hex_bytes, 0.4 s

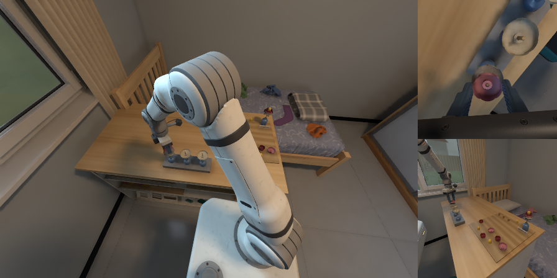R -210 603 410, 0 100 0, 52 0 -86, 46. Base. Camera 757, 0 79 61, 100 0 0

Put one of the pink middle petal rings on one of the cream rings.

7F980988A800800800AC6800800800
